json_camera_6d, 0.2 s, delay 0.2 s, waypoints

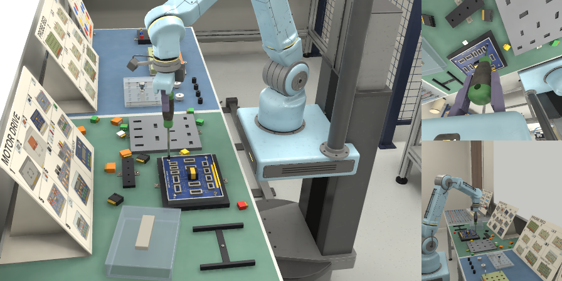R -108 -103 1355, 0 85 53, 11 -52 85, 31. Base. Camera 852, 4 -84 -54
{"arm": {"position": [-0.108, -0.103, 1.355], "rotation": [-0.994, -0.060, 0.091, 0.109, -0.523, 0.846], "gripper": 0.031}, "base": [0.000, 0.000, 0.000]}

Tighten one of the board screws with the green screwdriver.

{"arm": {"position": [-0.108, -0.099, 1.351], "rotation": [-0.994, -0.056, 0.094, 0.109, -0.533, 0.839], "gripper": 0.000}, "base": [0.000, 0.000, 0.000]}
